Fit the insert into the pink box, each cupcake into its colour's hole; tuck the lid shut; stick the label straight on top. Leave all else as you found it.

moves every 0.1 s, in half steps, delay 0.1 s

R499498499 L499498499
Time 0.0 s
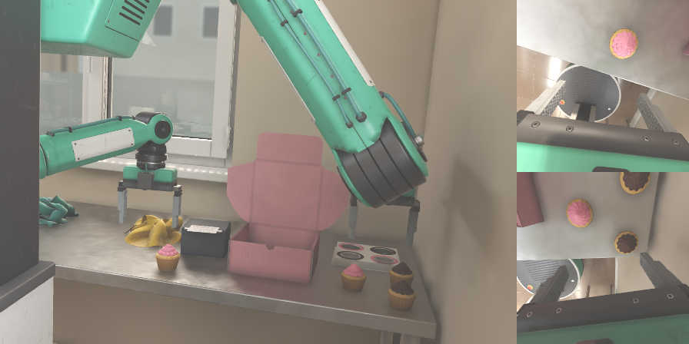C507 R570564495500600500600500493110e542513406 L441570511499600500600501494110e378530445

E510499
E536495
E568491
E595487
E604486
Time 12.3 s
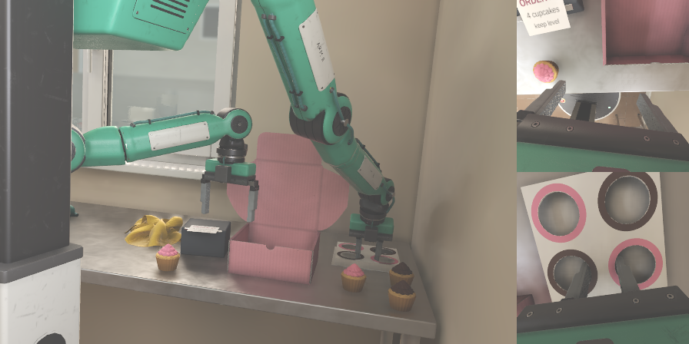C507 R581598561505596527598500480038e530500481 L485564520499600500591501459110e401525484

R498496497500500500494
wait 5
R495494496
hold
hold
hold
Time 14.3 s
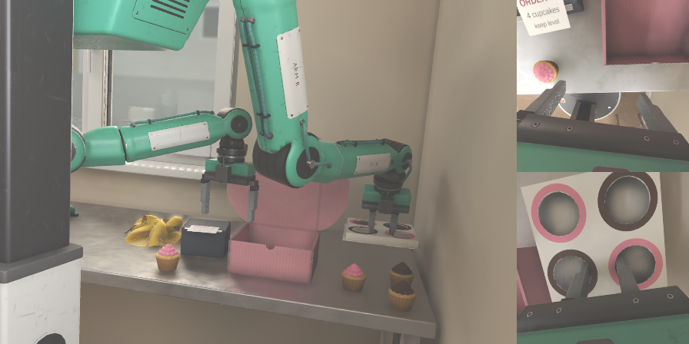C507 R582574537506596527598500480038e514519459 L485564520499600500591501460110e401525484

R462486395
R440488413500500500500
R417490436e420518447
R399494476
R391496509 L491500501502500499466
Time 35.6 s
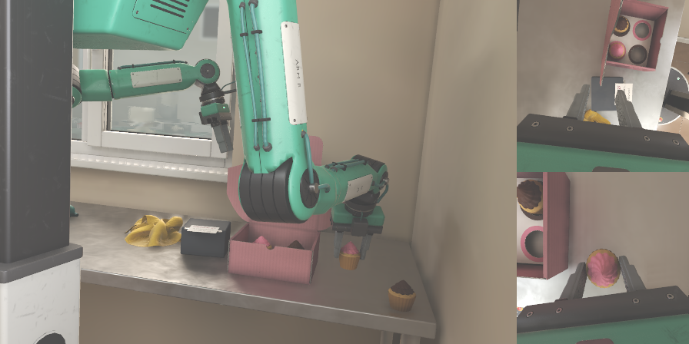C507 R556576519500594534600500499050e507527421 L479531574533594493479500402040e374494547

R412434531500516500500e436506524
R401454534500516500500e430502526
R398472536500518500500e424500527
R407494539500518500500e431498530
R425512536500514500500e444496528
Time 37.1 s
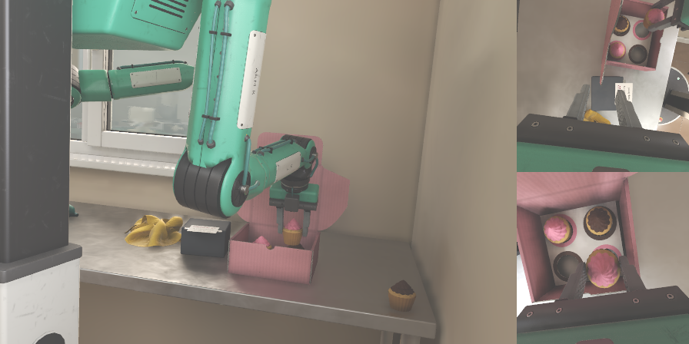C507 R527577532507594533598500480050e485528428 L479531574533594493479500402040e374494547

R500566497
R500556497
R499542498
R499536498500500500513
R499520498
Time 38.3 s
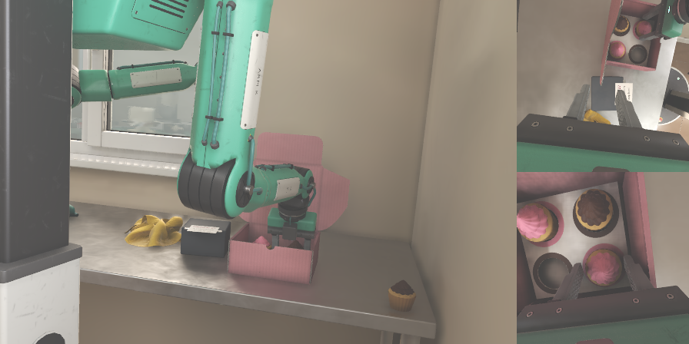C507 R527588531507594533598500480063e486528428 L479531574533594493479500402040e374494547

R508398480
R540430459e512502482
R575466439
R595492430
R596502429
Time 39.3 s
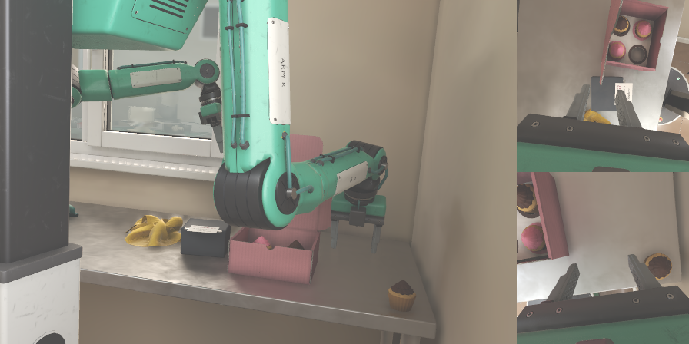C507 R564574502507594533598500480076e504527409 L479531574533594493479500402040e374494547

R592514432
R585512437500502500500
R570510447
R543504467
hold
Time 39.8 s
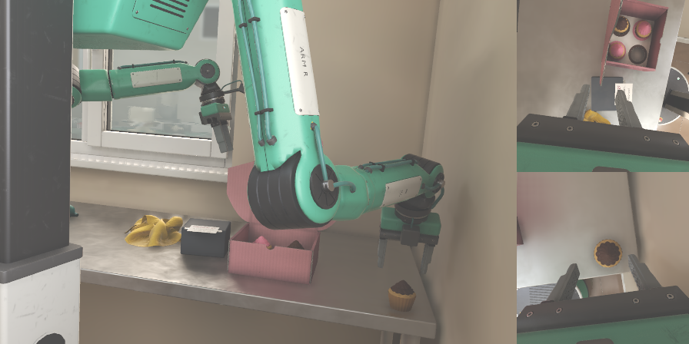C507 R583577488507594533598501479076e515524402 L479531574533594493479500402040e375493547

hold
R496498501
hold
hold
R499526506
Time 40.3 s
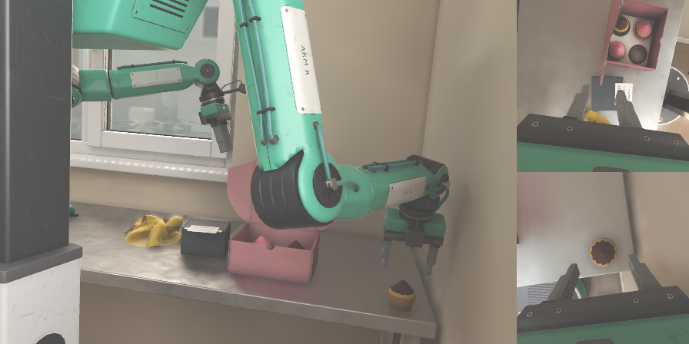C507 R583577488507594533598500479076e515524402 L479531574533594493479500402040e375493547

R499552513
R500560517e498506531
R502550516
R500544514
R501538512
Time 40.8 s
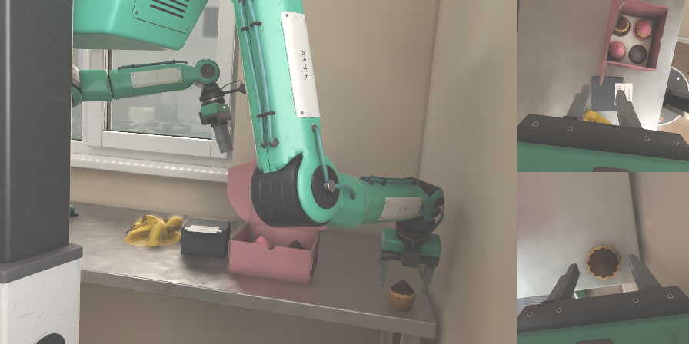C507 R584590492507594533598500479076e515525408 L479531574533594493479500402040e375494547

R500522507
hold
hold
R499498498502500499473
R499498498
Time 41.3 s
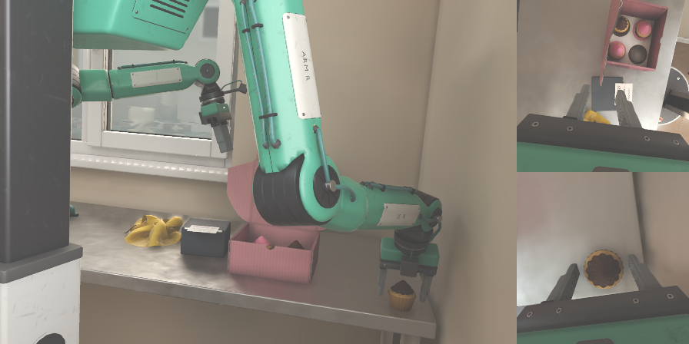C507 R584593493507594534598500479068e515525410 L479531574533594493479500402040e374494547

hold
hold
hold
hold
hold
hold
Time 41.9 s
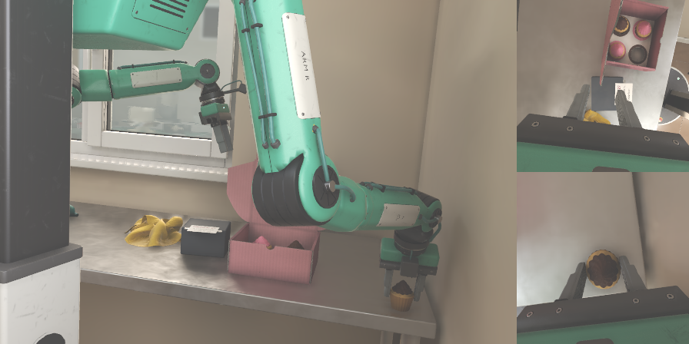C507 R584594493507594534598500479050e515525410 L479531574533594493479500402040e374494547

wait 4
R482464503
R465434510
R441422520
R421432527e455508503
R408438534e448510510
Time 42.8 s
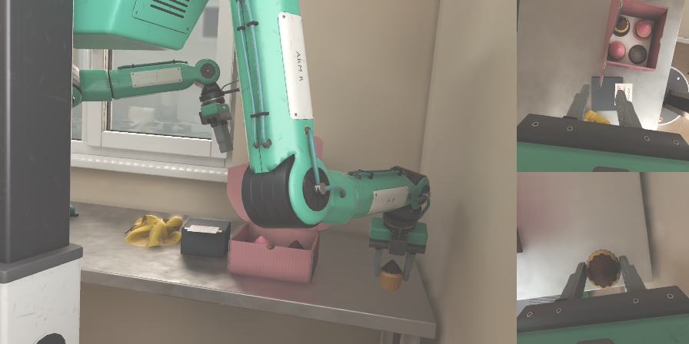C507 R576582496507594534598500479050e511526407 L479531574533594493479500402040e375494547

R407444539e450508516
R405452543e452506522
R403458547e451506528
R403464550e450506533
R405470553e452504537
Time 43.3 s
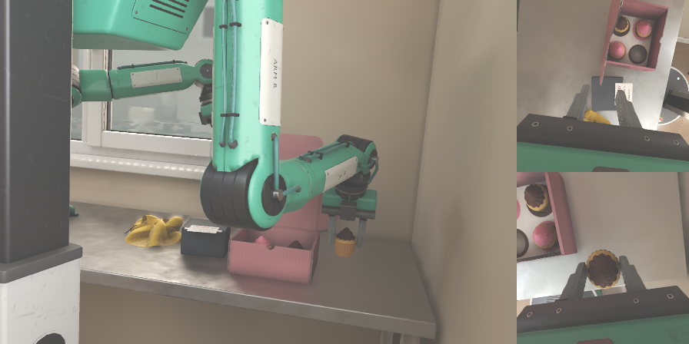C507 R549568508507594534598500479050e494528412 L479531574533594493479500402040e375494547

R403476557500498500500e452500539
R403482557e450498540
R403490557
R404496559
R404504559
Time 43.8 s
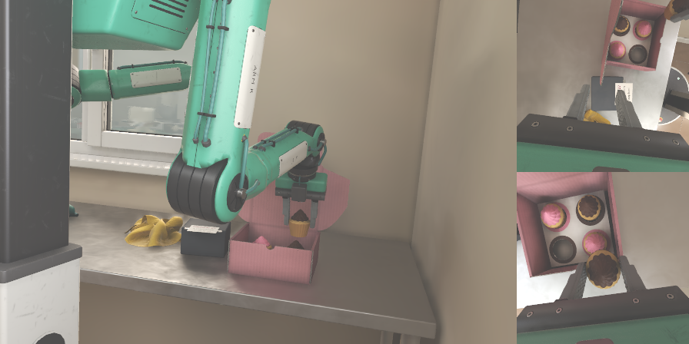C507 R527565522507594533598500480050e484528419 L479531574533594493479500402040e375494547

R408510556e473496534
R416516551e494498526
R431516542e511500522
R460510524e512500513
R485502506
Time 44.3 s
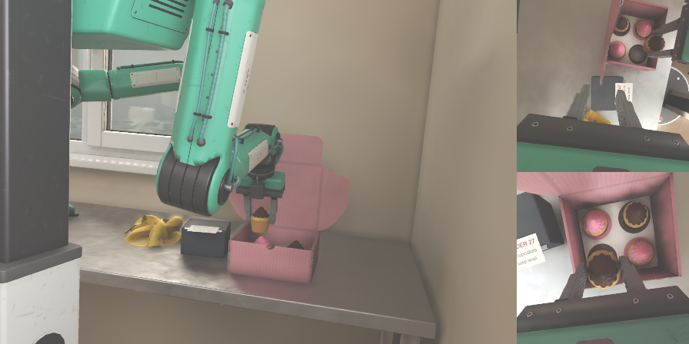C507 R505569536507594533598500479050e479527427 L479531574533594493479500402040e375493547

hold
hold
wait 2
R503500498
hold
hold
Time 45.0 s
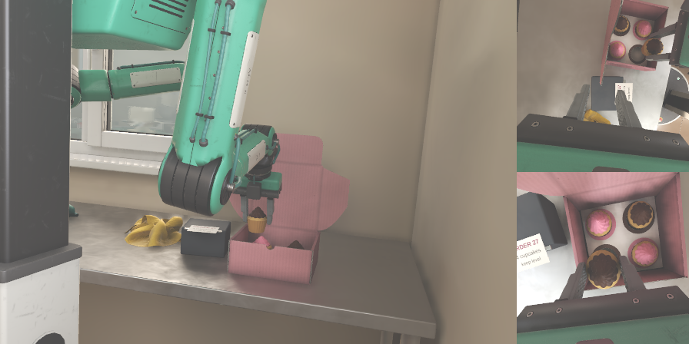C507 R505569536507594533598500480050e479527427 L479531574533594493479500402040e374493547

hold
R502522499
R501548502
R501568502
R500570500
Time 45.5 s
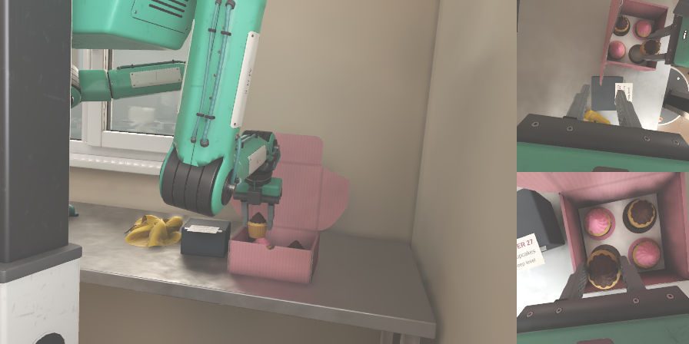C507 R505574536507594533598500480050e479527427 L479531574533594493479500402040e374494547

R500564497
R500552497
R500542497
R499534498500500500513
R499520498
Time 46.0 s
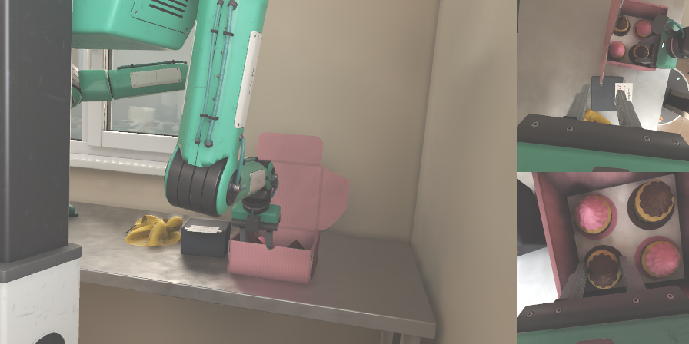C507 R505590536507594533598500480050e481527428 L479531574533594493479500402040e374493547

hold
hold
hold
hold
R500468497
R499434496
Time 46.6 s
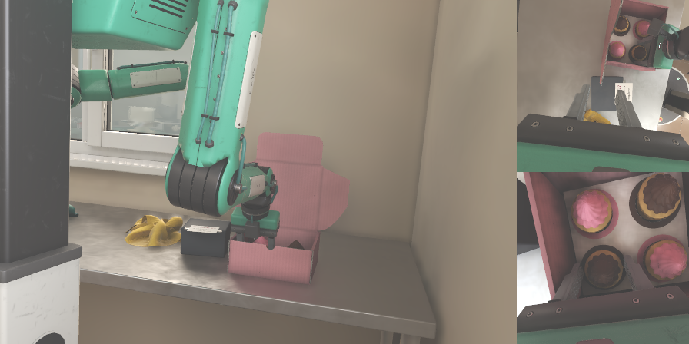C507 R505590536507594533598500480063e481527428 L479531574533594493479500402040e374494547

R499406491
R502400489500496500477
R519408492500486500500
R535426494500474500500
R549438500500466500500
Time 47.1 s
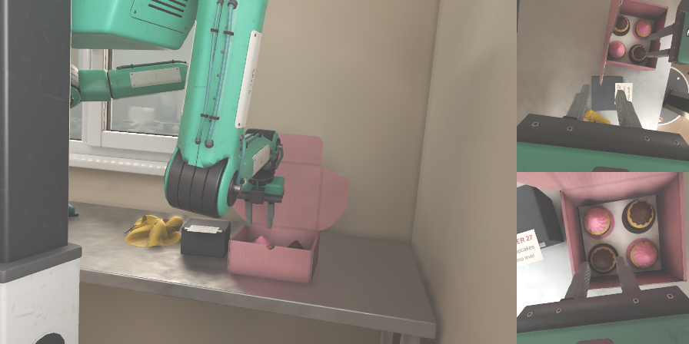C507 R508567535504594534599500489040e484528426 L479531574533594493479500402040e374494547

R553446502500464500500
R553450502500462500500
R553450502500462500500
R555450505500462500500
R555452505500464500500
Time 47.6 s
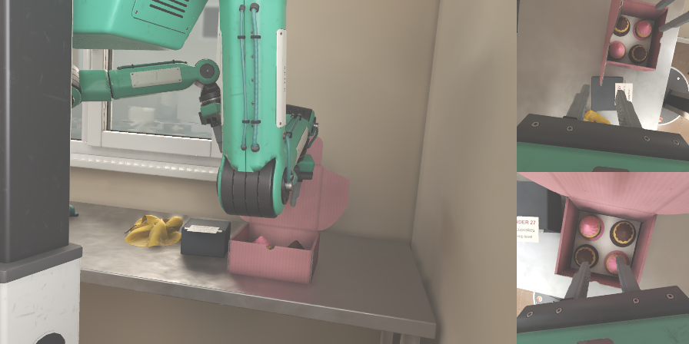C507 R522554536493594533597500523040e504527430 L479531574533594493479500402040e374493547

R556454506500464500500
R555456508501464502500
R556456509501464502500e568478537
R555460512500464500500e565476539
R554462513500462500500e566472541
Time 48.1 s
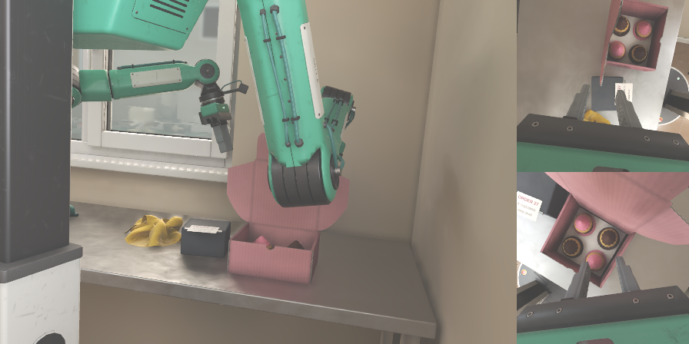C507 R537543539482594529585500553040e523522438 L479531574533594493479500402040e374494547

R555466515500462500500
R553468516500464500500
R552472517500464500500
R551476520500464500500
R549482524500464500500
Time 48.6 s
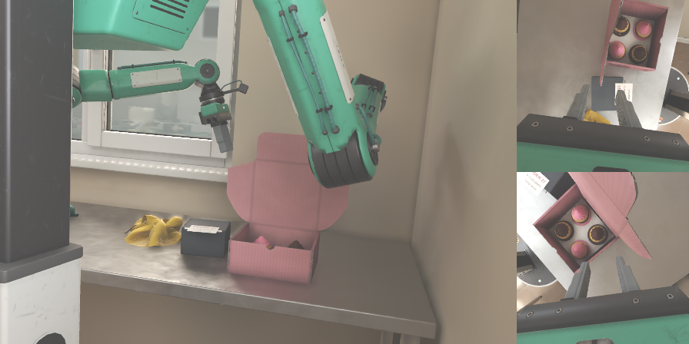C507 R551536543473594521562500578040e539513447 L479531574533594493479500402040e374494547

R547486528500464500500
R545490529500464500500
R540496533502464499500
R539500534502464499500
R534504530502466499500
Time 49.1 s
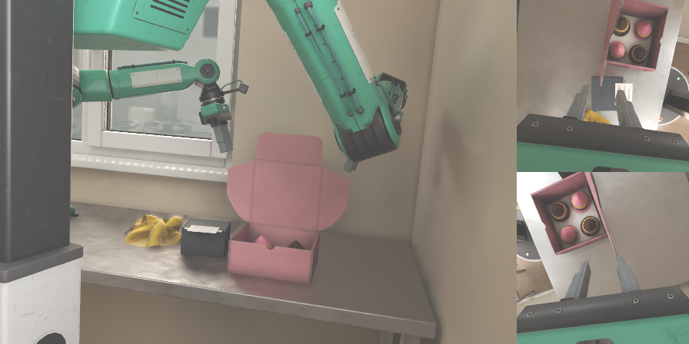C507 R562535552467594511533500594040e549502460 L479531574533594493479500402040e374494547

R529502526500472500500
R516502516500484500500
hold
hold
hold
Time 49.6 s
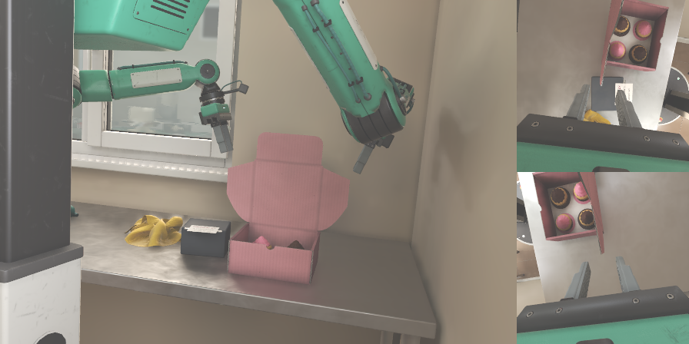C507 R567536556466594507520500598040e552496466 L479531574533594493479500402040e374494547

hold
hold
R496498501
hold
hold
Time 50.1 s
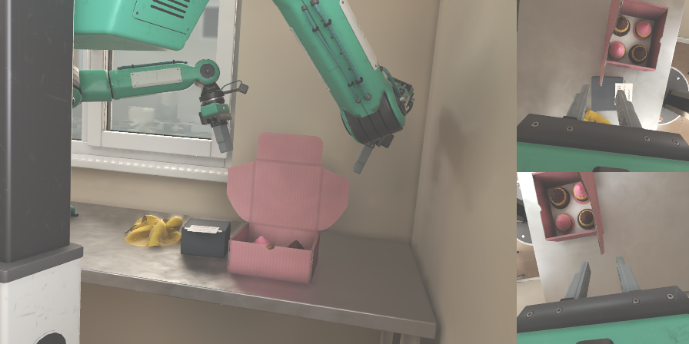C507 R566536556466594507521500598040e551496466 L479531574533594493479500402040e374494547

hold
R487526499502500499494 L511534495500500500494
R477554502502500499478 L523568494500500500478
R471572504 L526576491
R473566504500500500489 L521554495502500499488
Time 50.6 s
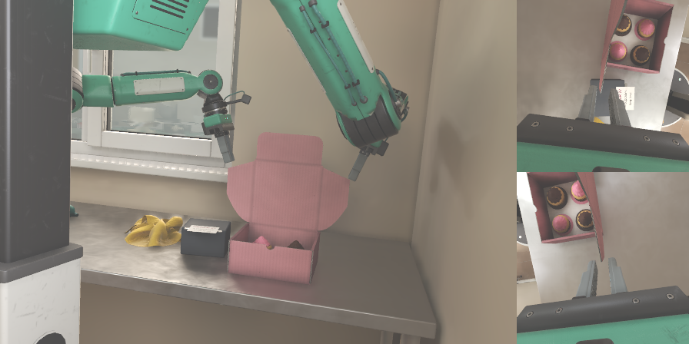C507 R563545557466594507521500598018e548499465 L483542573533594492479500402018e378497545

R477552502 L511536495
R484534499500502500500 L505520494500498500500
R489518495500510500500 L501508494500490500500
R494506492500520503500 L500500493500480500500
R495498489502528506500 L497498490499472498500
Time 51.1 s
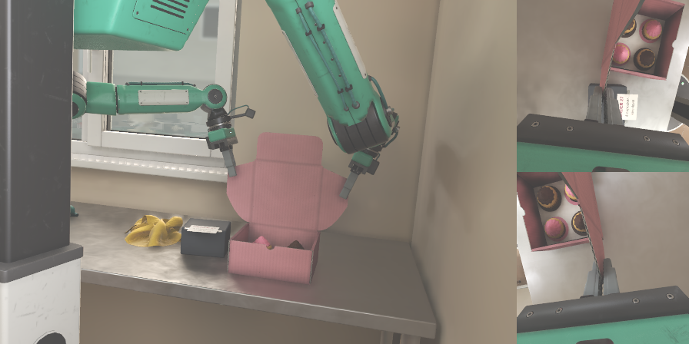C507 R559554557466594509527500596004e545502464 L485547572533594495486500401005e379499542

R495496486503534508500 L496498488500466500500
R492496486505536507500e479528471 L497498485500462500500
R492498486505538507500 L498498487502462499500
R491498487505540507500 L498498484502462499500
R491498487505540507500 L500498483500462500497
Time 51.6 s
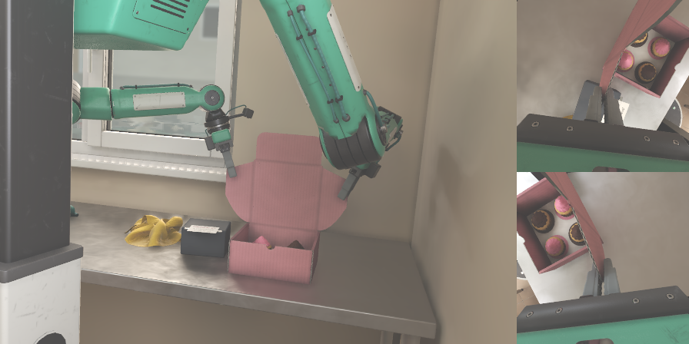C507 R558554554466591524557500582005e540510455 L485547569534594507518500402005e378504537

R490498485506540508500 L502498482500460500500
R488498484509540509500 L503498483500460500500
R487498482509540509500 L501500484500460500505
R484498482510538507500 L501498484500460500500
R484498484509538506500 L503498483500460500500
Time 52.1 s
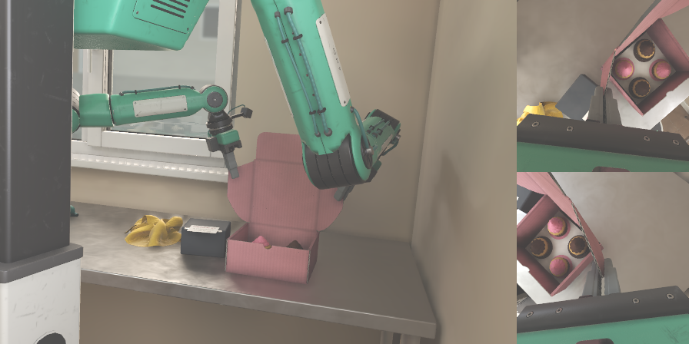C507 R555554550471586541582500557006e532518443 L486547565529594518552500414004e381509530

R483498487509540506500 L506498481500460500500
R482498488511540505500e437528471 L509498481500460500500
R480498490512540503500 L510498483500462500500
R479498491512540503500 L511498485500462500500
R479498491512540503500 L511498485500460500500
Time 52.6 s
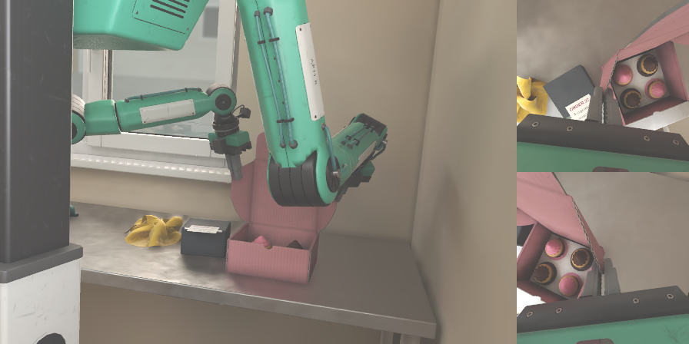C507 R551554547485581557597500525006e516525434 L489547561521594527578500437004e389514523

R478498494511540502500 L511498487500460500500
R478498496511540502500 L512498486500460500500
R478498496513540501500 L513498488500462500500e540502481
R476498497512540499500 L515498490500462500500
R477498499510540497500e403500505 L514498492500460500500
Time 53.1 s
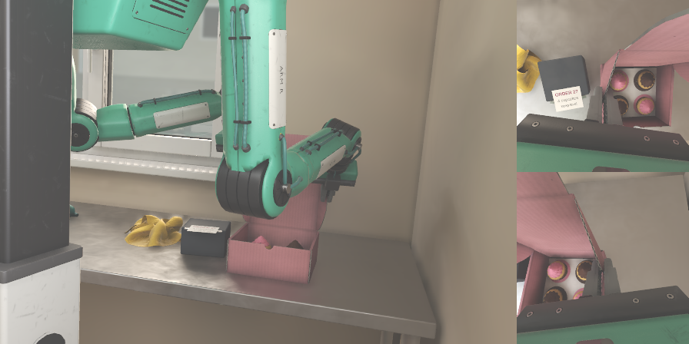C507 R546553545504575566600500493006e500528430 L492547558512594532594500465004e397515518

R478498501512536496500e405496511 L514498492500460500500
R477498502512524496500e429494504 L514498492500460500500
R477500502513510498500 L513498491503464500500
R484506492521502495495 L506506481515478497500
R488516477530500493500 L497514468527490493500
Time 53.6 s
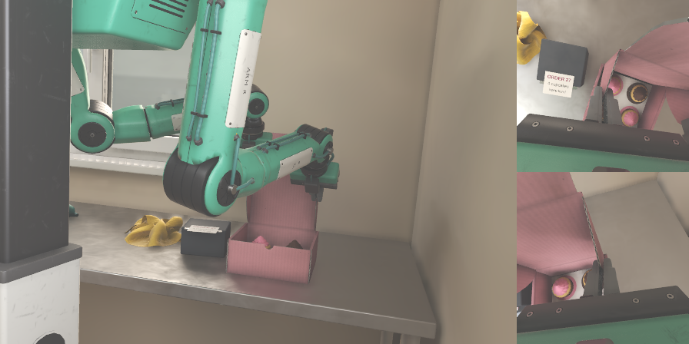C507 R541554546521565573596500473002e480527427 L496548556501593537600499499004e408516511

R492520469534500493500 L489520461534498493500
R492522469534500493500 L489520461536500492500
R493526473534500493500 L490524465536500492500
R495528476534500493500 L492526469534500493500e469514480
R497528478533498491500 L492528469534500493500e476512483
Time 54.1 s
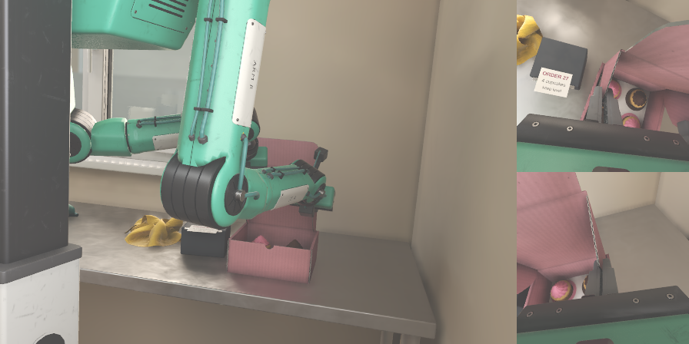C507 R539560539523538590596502474001e488527406 L494554547506577564600493499004e399521503

R498530477533496491500 L492530469534500493500e479510481
R501532477530494491500 L493532470536500492500
R504534478529494489500 L494532475534500493500
R504536482528494487500 L493536476534498493500
R502534486525492487500 L492534481531498492518
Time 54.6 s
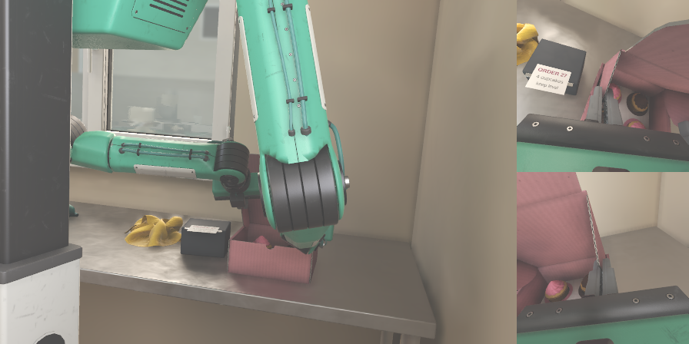C507 R539568534521507598598501479001e521522398 L493563540511553584599487495005e395523497

R501522492514496492500 L493522487521500495500
hold
hold
R497500500496500501500 L497494492
L490478465498502501500
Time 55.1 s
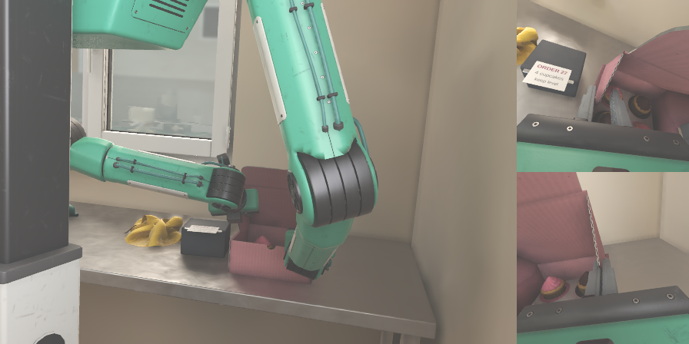C507 R540571533519499598598498481001e525521401 L492566538512544589599486494022e395524496

L483462441498506504500e476506490
L471458449495516513500
L466464480492524520500
L463468500492530523500
L464468504492530523500
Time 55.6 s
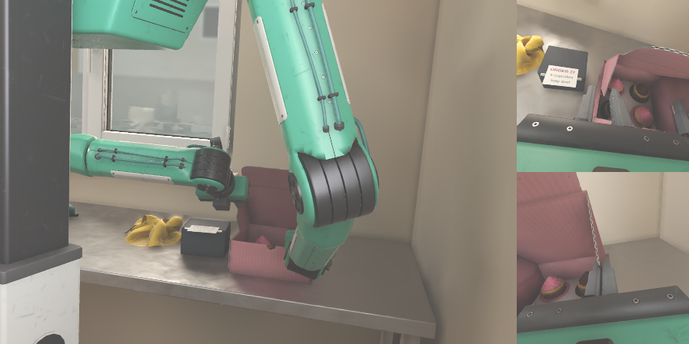C507 R540571532519499598598498481001e525521401 L486557529520551584598497479022e384524498

L462470502490530524500
L465470503490528524540
L469470505490528524540e460480551
L476470507491528521531
L485470513491530521500
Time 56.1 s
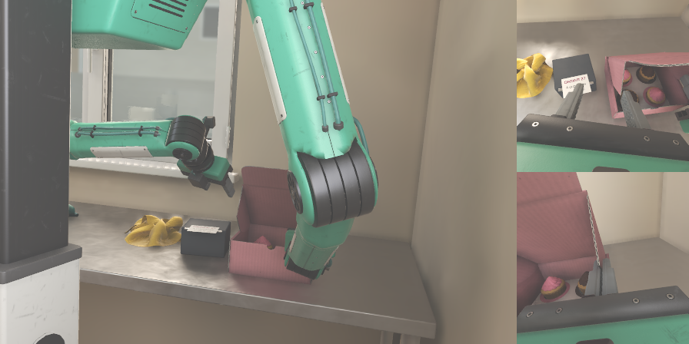C507 R540571532519499598598498481001e525521401 L478549531528563572587514453068e372520510

L496470518490530524500
L504470522490530524500
L507470524490528524500
L510470525492528523500
L510470525492530523500
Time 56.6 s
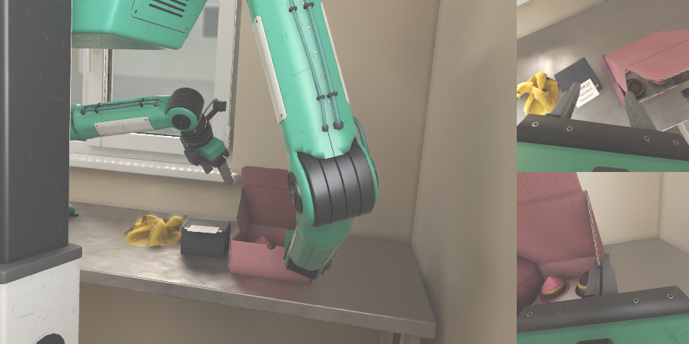C507 R540571532519499598598498481001e525521401 L479541537531575558568526431068e372514523

L510470525489530523500e517464559
L510468525489530523500
L509468526490530524500
L509470526490528524500
L512472521490528524500
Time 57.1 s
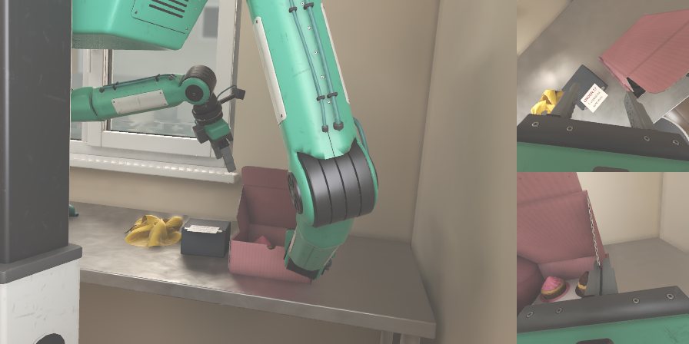C507 R540571532519499598598498481001e525521400 L482534543527586543540530414068e377504537

L520476515492530523500
L532482507491530521500
L546490499489528523500
L556496489490528524500
L560500484492528523500
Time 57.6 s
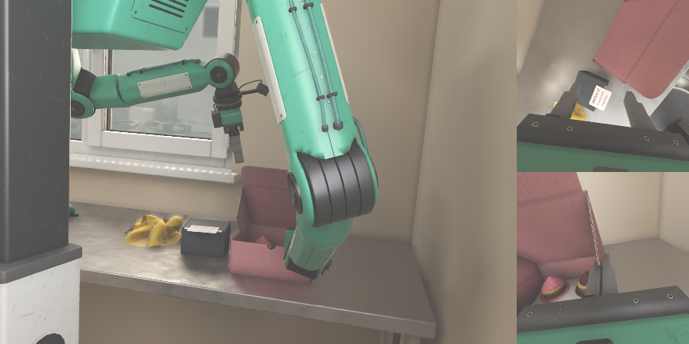C507 R540571532519499598598498481001e525521400 L492530545518594528510527404068e392496544

L540500486495518513500
hold
L498498497
hold
hold
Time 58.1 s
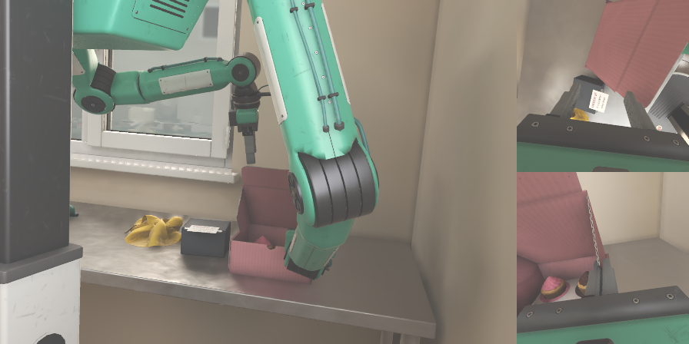C507 R540571532519499598598498481001e525521400 L497530543514596525501525403068e399494544

hold
L527502493497512510500
L553502484493524517500
L563500482491526521500
L552502483493522517503
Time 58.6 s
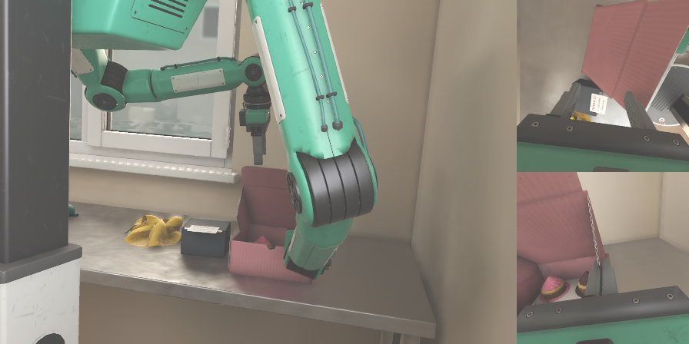C507 R540571532519499598598498481001e525521400 L506531541507598519486520403068e411491543

L527510483495514511500
L505518479
L491522474
L490522473
L491526474
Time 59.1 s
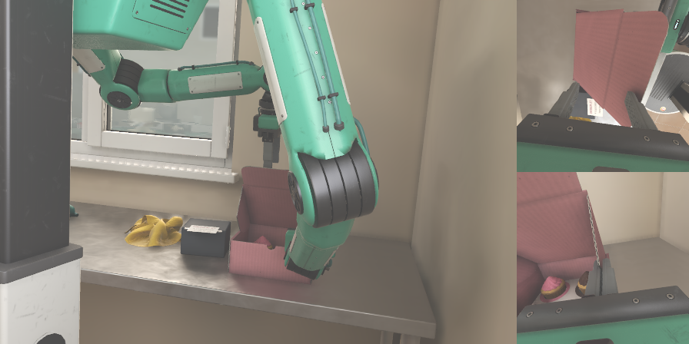C507 R540571532519499598598498481001e525521400 L509535536503599517479517404070e416491541

L492528479
L493532480
L494536485496500501500
L495540489e497508492
L498540497496500501504
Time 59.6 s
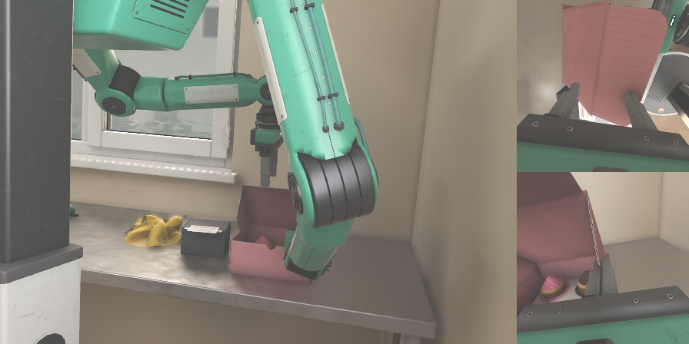C507 R540571532519499598598499481001e525521400 L508545532503599515479515403070e415495537

L498536504
L499532508497500500500
L499528513497500500500
L500526517496500501494
L500524517496500501500
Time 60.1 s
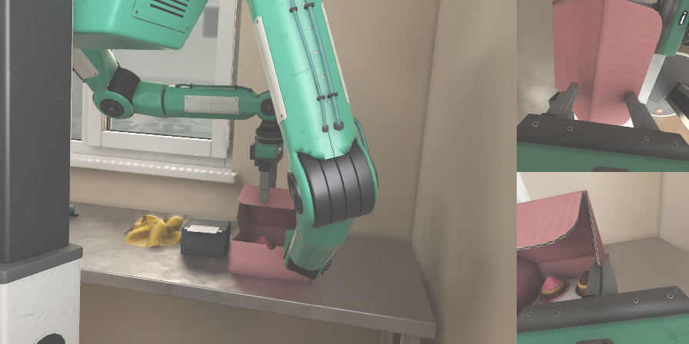C507 R540571532519499598598498481001e525521400 L509553534503599512479512403071e415496536

L500522514496500501488
L501516512506500498500
R498498501498500501512 L500516510518500497500
L499510506515500497500
hold
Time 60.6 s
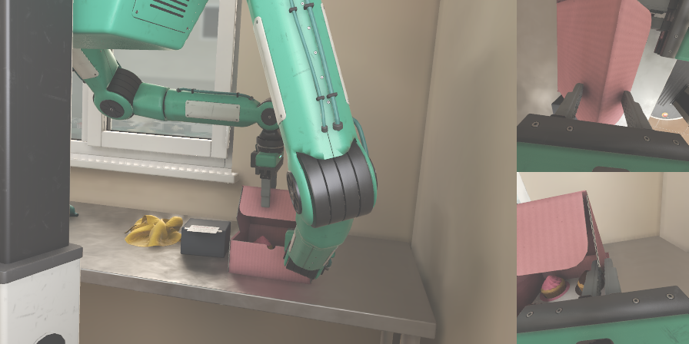C507 R540571533519500598598499481013e525521401 L509557537503598517479518404059e415496535

L497498500502500499500
R497498495 L497498500502500499496
R493498473 L497500502504500499500
R488498449 L499500506509500499494
R483498428 L499500506513500498500
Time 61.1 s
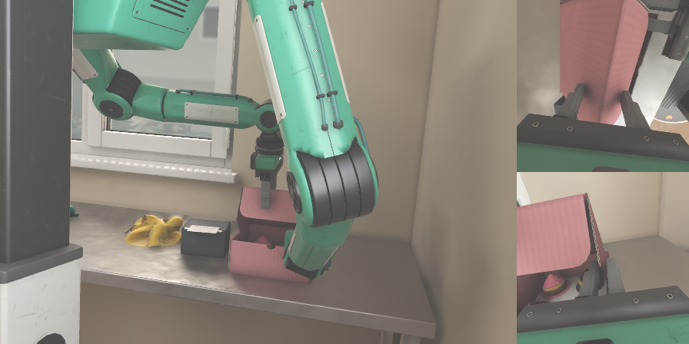C507 R539571528519501598598499481013e525520396 L509557538504598521480522404051e415497535

R484496423500500497519 L498500504515500497500
R490496441495496486500 L498504501514500495500
R498496467491492474500 L498510497512500496500
R503494480487488468500e530482481 L495520489517500496500
R504494482486488466500 L493528483522500496500
